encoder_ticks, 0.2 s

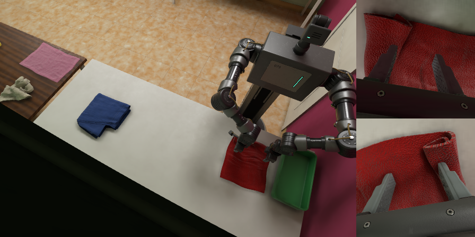R joints 90 4 -116 86 -66 9 83, 480 -54 30, -15 0 -99, -99 0 15, 66. L joints 96 15 -122 103 -59 2 87, 473 132 50, -5 0 -100, 100 0 -5, 54. Torso joints 744. Base. Camera 1048 -227 1272, -41 -20 -89, -45 90 1
3066,2088,733,3027,1301,2156,2989,66,3145,2214,661,3222,1376,2075,3036,54,744,0,0,2048

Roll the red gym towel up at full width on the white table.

3070,2088,732,3028,1302,2158,2990,66,3168,2205,658,3358,1369,1955,3160,48,742,0,0,2048
